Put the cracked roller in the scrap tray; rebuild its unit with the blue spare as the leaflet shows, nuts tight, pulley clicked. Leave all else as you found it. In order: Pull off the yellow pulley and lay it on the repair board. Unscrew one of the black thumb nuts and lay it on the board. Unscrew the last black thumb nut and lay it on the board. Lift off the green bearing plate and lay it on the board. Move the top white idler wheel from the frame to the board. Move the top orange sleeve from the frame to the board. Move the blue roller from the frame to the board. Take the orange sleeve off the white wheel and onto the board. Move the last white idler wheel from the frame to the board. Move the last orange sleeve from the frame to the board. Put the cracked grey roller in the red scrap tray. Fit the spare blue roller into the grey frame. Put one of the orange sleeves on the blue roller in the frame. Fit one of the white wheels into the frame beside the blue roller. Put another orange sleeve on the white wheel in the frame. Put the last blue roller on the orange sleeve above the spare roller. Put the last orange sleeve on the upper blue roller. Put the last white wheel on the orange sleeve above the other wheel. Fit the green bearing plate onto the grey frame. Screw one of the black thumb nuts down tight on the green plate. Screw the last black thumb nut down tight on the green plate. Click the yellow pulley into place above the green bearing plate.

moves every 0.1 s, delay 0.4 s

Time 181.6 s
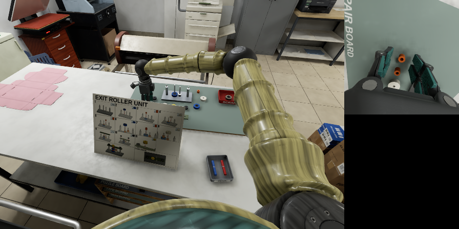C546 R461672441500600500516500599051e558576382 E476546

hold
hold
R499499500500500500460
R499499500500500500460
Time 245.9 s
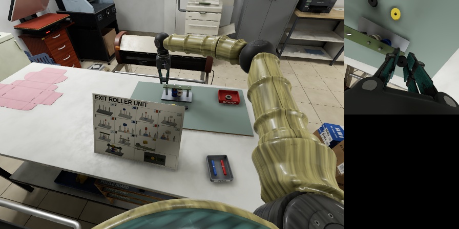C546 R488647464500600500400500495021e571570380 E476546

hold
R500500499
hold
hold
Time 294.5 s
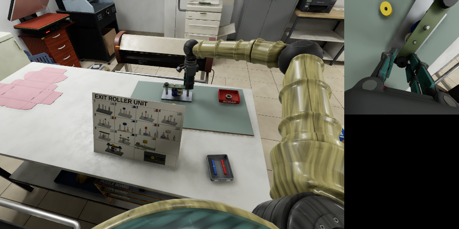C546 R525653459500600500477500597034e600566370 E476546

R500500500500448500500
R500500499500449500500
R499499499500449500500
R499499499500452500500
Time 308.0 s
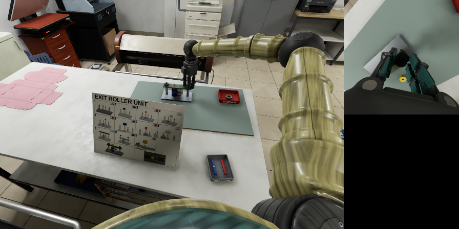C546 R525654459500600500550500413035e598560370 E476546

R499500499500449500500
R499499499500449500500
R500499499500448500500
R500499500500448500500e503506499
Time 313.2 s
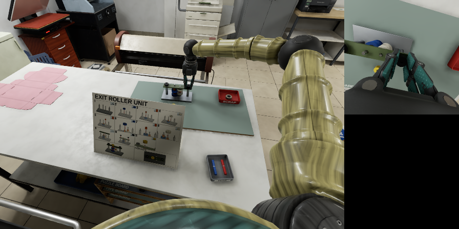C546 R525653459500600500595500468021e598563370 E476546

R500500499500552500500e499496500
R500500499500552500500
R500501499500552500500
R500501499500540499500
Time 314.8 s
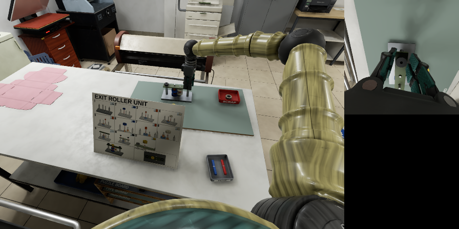C546 R525654459500600500462500407035e597558370 E476546

R499499499500449500500
R498499499500448500500
R499499500500448500500
R500499500500448500500
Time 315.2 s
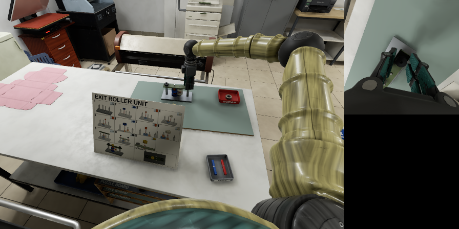C546 R525654459500600500522500402035e597560370 E476546

R500500499500449500500
R500500499500449500500e504508499
R499499499500449500500
R500499499500448500500
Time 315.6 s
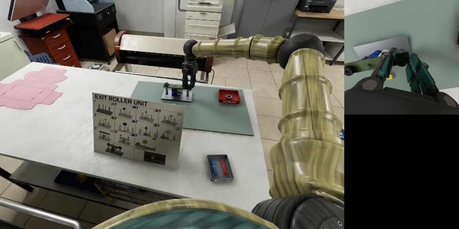C546 R525654459500600500585500447035e598562370 E476546

R499499500500448500500
R499499500500449500500
R499499500500449500500
R499500499500448500500
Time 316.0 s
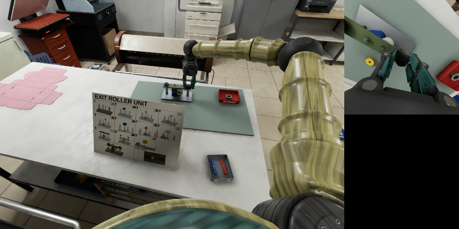C546 R525654459500600500598500522035e599564370 E476546

R499500499500448500500
R499499499500449500500
R500499500500449500500e502507500
R500499500500448500500
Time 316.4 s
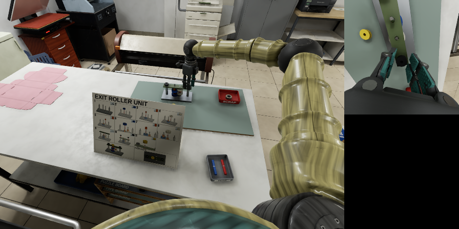C546 R525653459500600500554499584035e599565370 E476546

R500499499500448500500
R499499499500449500500
R499499499500449500500
R499499499500448500500
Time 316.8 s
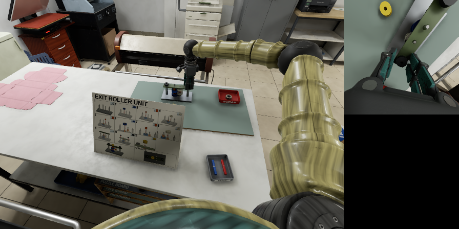C546 R525653459500600500478500598035e600567370 E476546

R500499499500448499500
R500499500500449499500
R499499500500449500500e501506500
R499500500500452500500
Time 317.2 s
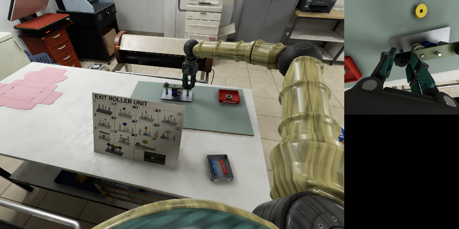C546 R525653459500600500415500553035e601568370 E476546

R500500499500470500500
hold
hold
hold
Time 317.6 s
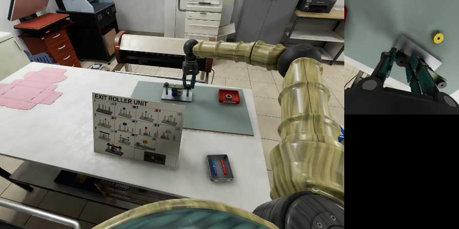C546 R525653459500600500402500479035e601569370 E476546

R499499500500500500465
hold
hold
R500500499
hold
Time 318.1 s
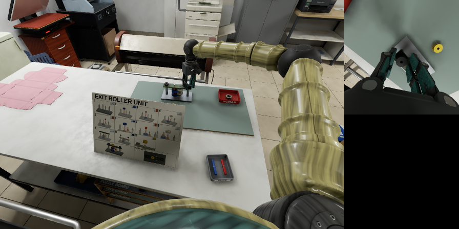C546 R525653459500600500407500462035e601570370 E476546

hold
R500500499500512500500
R499500499500532500500
R499500499500546500500
R499500499500550500500
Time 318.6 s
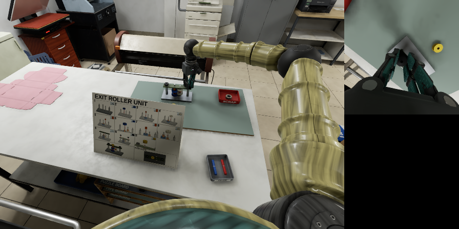C546 R525653459500600500408500462022e601570370 E476546

R499500499500550500500
R499500499500550500500e500500500
R499500499500551500500
R499500499500551500500
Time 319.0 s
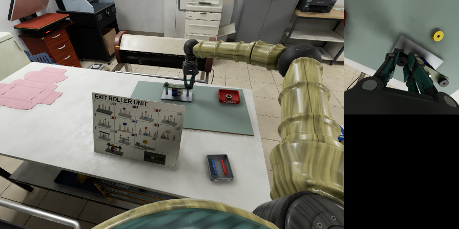C546 R525653459500600500400500502022e601569370 E476546

R499500499500551500500
R499500499500551500500
R499500499500550500500
R499500499500550500500
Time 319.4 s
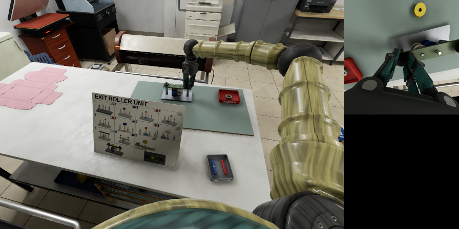C546 R525653459500600500430500571022e601568370 E476546

R499500499500551500500e500501500
R499500499500551500500
R500500499500551500500
R499500499500551500500
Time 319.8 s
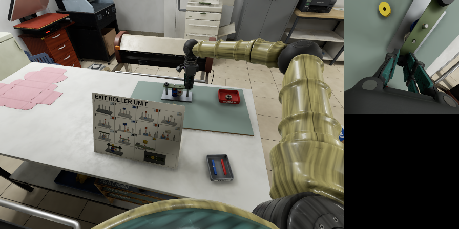C546 R525653459500600500499500600022e600566370 E476546

R499500499500550500500
R499500499500550500500
R500501499500551500500
R500501499500551500500
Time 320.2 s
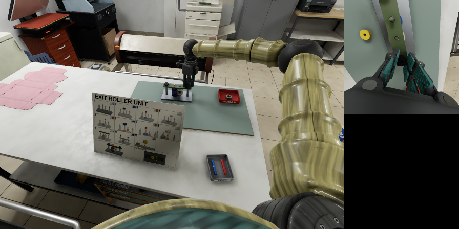C546 R525653459500600500569499572022e599565370 E476546

R500501499500551500500
R500501499500551500500e500499500
R500501499500550500500
R500501499501551500500
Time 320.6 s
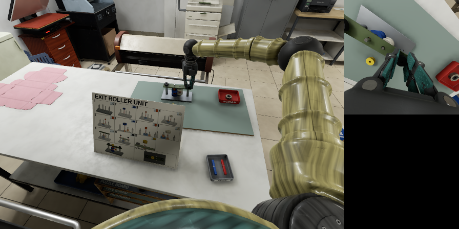C546 R525653459500600500600500503022e599563370 E476546

R500501499501551500500
R500501499500544500500
R500501499500525500500
hold
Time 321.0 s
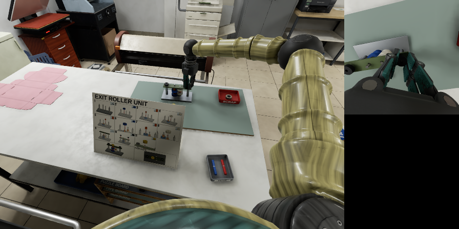C546 R525653459500600500575500433022e598562370 E476546

hold
R500501499499502500525
hold
R500501499500501500500
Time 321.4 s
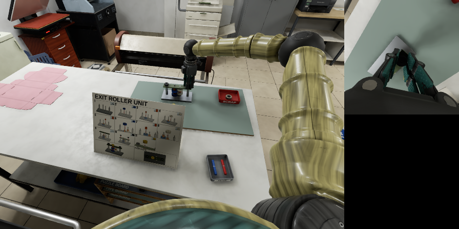C546 R525653459500600501526500404022e598560370 E476546

hold
R499498499
R499492499
R499486499500499500500
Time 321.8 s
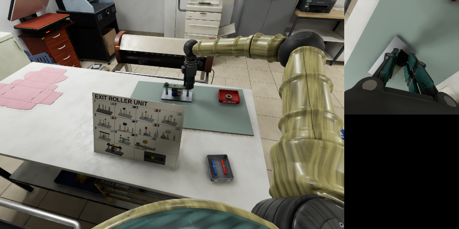C546 R525654459500600500525500403034e597560370 E476546

R496484496500487500500
R492487493500472500500
R488492488500463500500e502502500
R485497484500460500500
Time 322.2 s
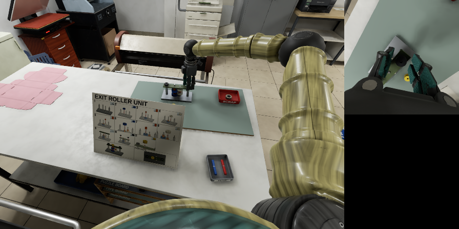C546 R525653459500600500524500403047e598560370 E476546

R483500483500459500500
R482499482500459500500
R481499481500459500500
R482499482500459500500
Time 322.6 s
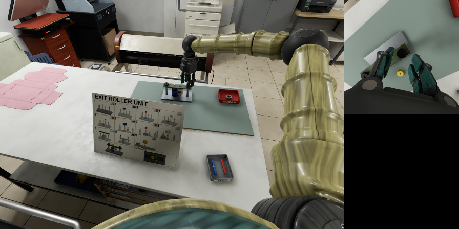C546 R522647456500600500557500418047e599558369 E476546

R482499482500459500500
R482500482500459500500e499504501
R483501483499459500500
R485503484499459500500
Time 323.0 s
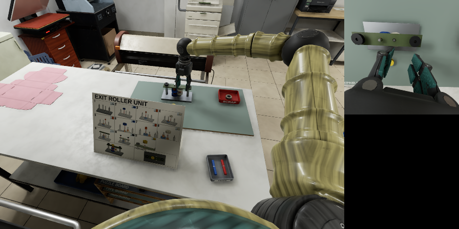C546 R514648449500600500594500467047e599558369 E476546

R486505486500459500500
R488508488500459500500
R491513491500459500500
R495518494500459500500
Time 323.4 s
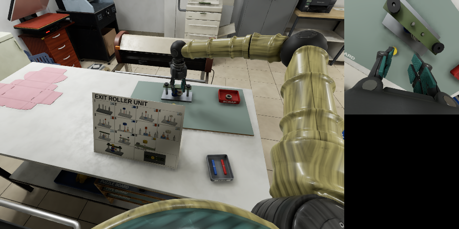C546 R506648441500600500596500529047e598559370 E476546

R498522497500462500500e498515503
R499523499500466500500
R500522500500478500500
R499520500
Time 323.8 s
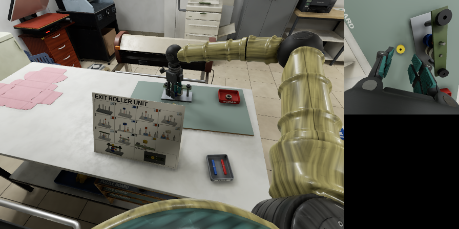C546 R501651437500600500560500580047e597561371 E476546

R499513499
R499506499
R500502499
hold
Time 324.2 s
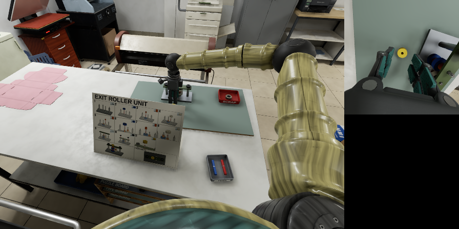C546 R501662436500600500516500599047e595566372 E476546

hold
hold
R499506500
R499514501
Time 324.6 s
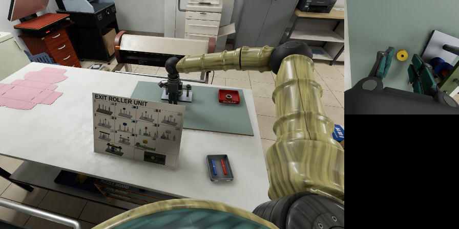C546 R501666436500600500516500599047e595568372 E476546

R499517501
R500515500
R500512499
R500509499
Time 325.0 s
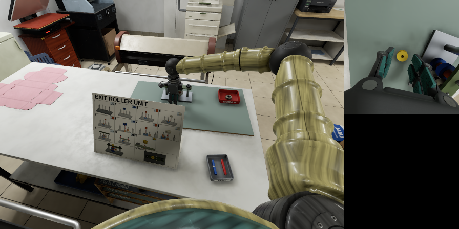C546 R501668436500600500516500599047e595568373 E476546

hold
R499501500
hold
hold
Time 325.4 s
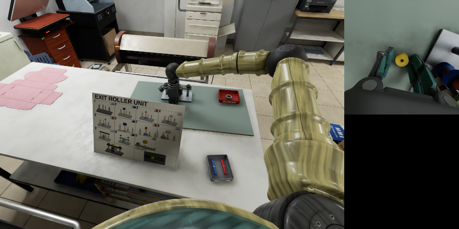C546 R501674436500600500516500599047e593571373 E476546

R499499499500500500460
R499499499499500500460
R499499499500500500460
R500500499500500500469
R500499500
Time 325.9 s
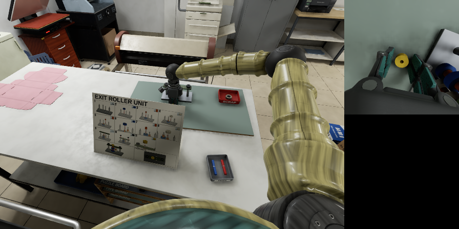C546 R501675436500600500516500599047e593572373 E476546

R500494500
R499487499
R499481499
R500476500
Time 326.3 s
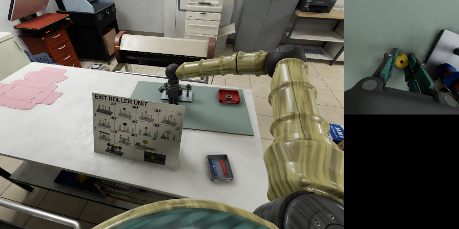C546 R501675436500600500516500599027e593572373 E476546

R500468501
R500461504
R501458511e502488498
R501460520
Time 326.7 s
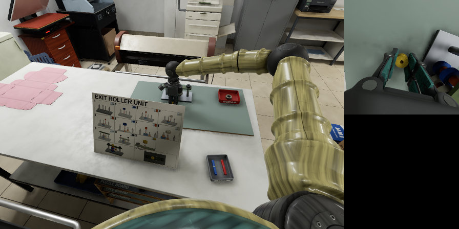C546 R501670436500600500516500599027e594569373 E476546

R502472532
R502484540
R502493543
R502498539
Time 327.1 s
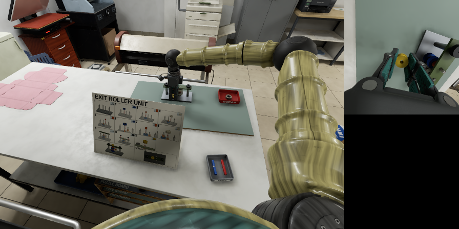C546 R501654439500600500516500599027e595564372 E476546

R502504527
R501508514
R500507505
R500504501
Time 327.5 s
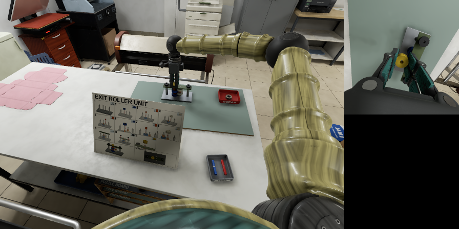C546 R503646455500600499516501599027e588562374 E476546

hold
hold
R499500500
R499501500
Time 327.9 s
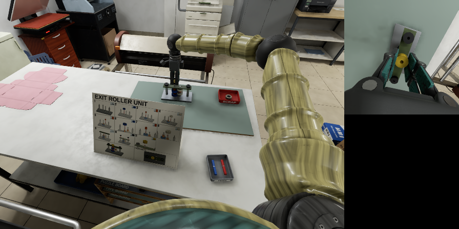C546 R503648463500600499516501599027e583564376 E476546

hold
R500500499
R500499499
hold
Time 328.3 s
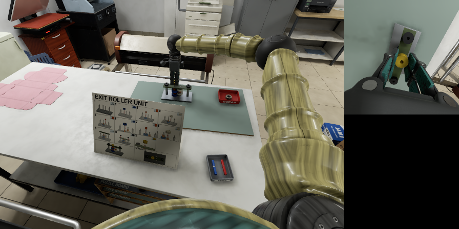C546 R503649463500600500516500599027e582565376 E476546

hold
R499501499
R499503499
R500505499
R500505499
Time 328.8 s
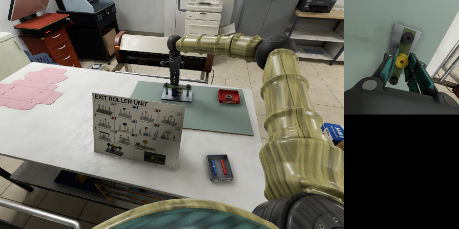C546 R503649463500600500516500599027e582565376 E476546

R500505499
R500505499
hold
R499501499
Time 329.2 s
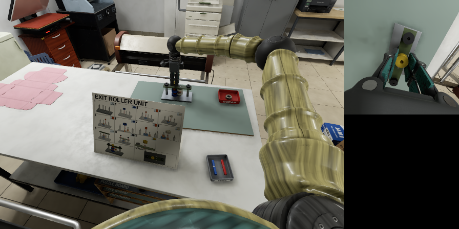C546 R503650463500600500516500599027e582565377 E476546

hold
hold
R500502499
R500505499
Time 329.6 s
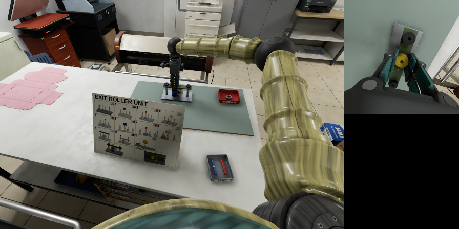C546 R503652463500600500516500599027e582566377 E476546

R500507499
R500507499
R500510499
R500513499
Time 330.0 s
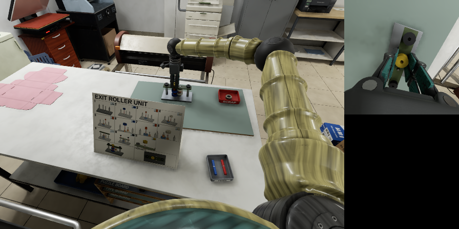C546 R503653463500600500516500599027e582566377 E476546

hold
R500513499
hold
hold
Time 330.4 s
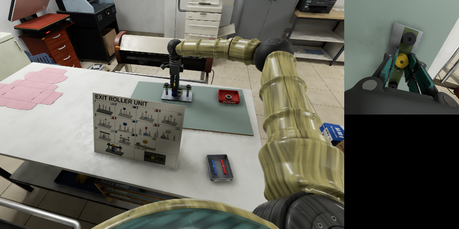C546 R503654463500600500516500599027e582567378 E476546

R500509499
R500505499
R500501499
R500498499
R500497499
hold
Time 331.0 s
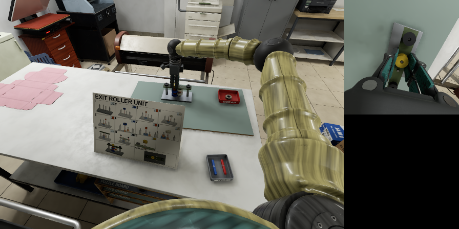C546 R503654463500600500516500599027e582567378 E476546

hold
R499497499500500500540
R499497499500500500540
R500497499500500500540
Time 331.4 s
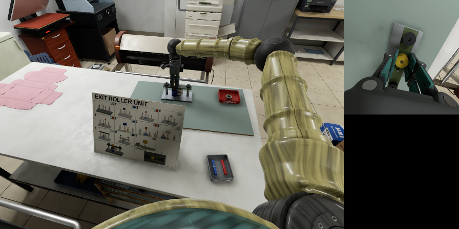C546 R503654463500600500516500599027e582567376 E476546

R500500499500500500535
hold
hold
R499493500
R499481499
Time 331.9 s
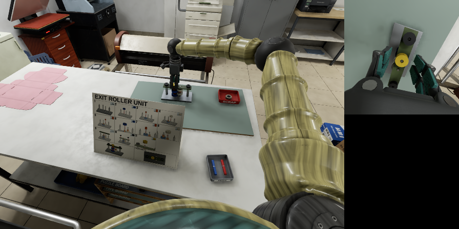C546 R503653463500600500516500599068e583566377 E476546

R500468495
R502459489
R504457479
R506463467e527484488
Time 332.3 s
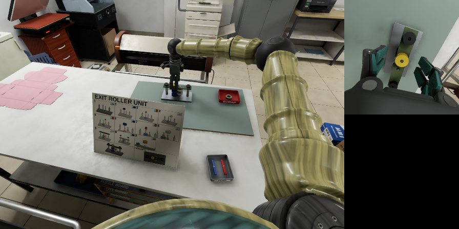C546 R503652463500600500516500599080e583566376 E476546

R509470459499500499500e532487485
R510476455e533490484
R509481457
R507486462
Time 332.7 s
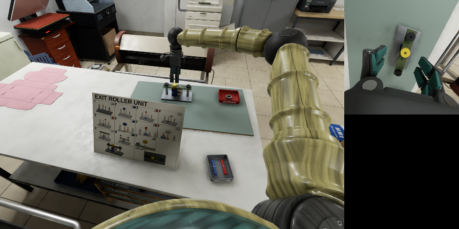C546 R504636458499600501516499599080e588558374 E476546

R504492474
R501497488
hold
hold
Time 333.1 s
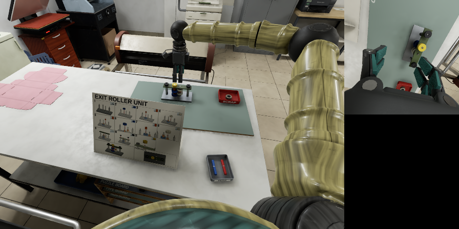C546 R508625440500600501516499599080e603553367 E476546

hold
hold
hold
hold
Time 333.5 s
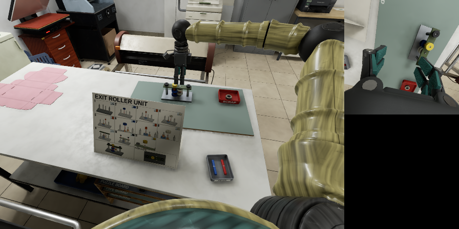C546 R509623433500600500516500599080e607552364 E476546

hold
hold
hold
hold
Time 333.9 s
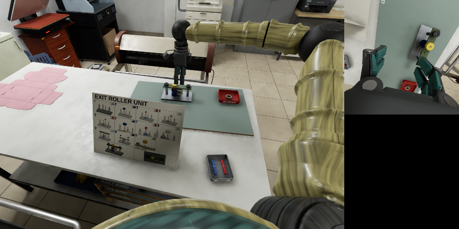C546 R509623433500600500516500599080e607552364 E476546

hold
hold
hold
hold
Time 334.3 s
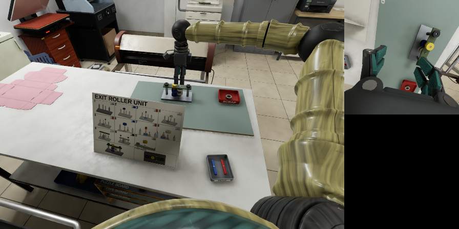C546 R509623433500600500516500599080e606552364 E476546

hold
hold
hold
hold
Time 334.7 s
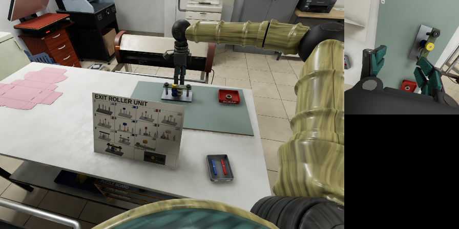C546 R509623433500600500516500599080e607552364 E476546

done
